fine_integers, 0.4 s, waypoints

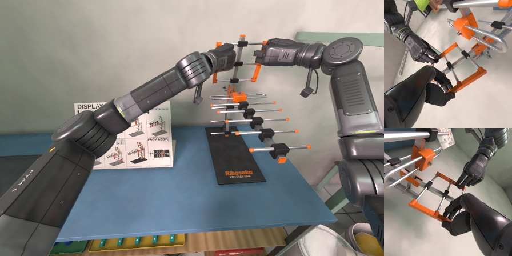R 761 -161 432, 98 21 -3, -21 98 2, 6, tips 14 32 124, 22 53 122, 5 53 121, -10 43 56, -22 42 51. L 724 2 433, 98 19 11, -19 98 4, 6, tips 17 -33 125, 21 -54 123, 6 -54 123, -10 -43 56, -22 -42 51. Base. Head 9 29. Camera 146 13 516, 80 13 -58, 15 -99 -2
76071,-16128,43180,-1517,15920,1746,631,1420,3186,12444,2221,5293,12247,463,5340,12107,-995,4333,5597,-2188,4151,5061,72414,235,43324,-1105,14556,1871,622,1661,-3290,12523,2095,-5434,12311,554,-5391,12253,-981,-4270,5573,-2232,-4188,5062,0,0,0,1512,4996

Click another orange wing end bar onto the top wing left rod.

76316,-16485,43273,-1406,15919,1706,615,1457,3071,12452,2237,5352,12252,486,5400,12108,-1006,4355,5592,-2154,4152,5051,72546,541,43222,-1186,14567,1904,595,1676,-3176,12531,2050,-5500,12329,545,-5459,12277,-989,-4284,5563,-2205,-4190,5051,3,3,5,1494,4977
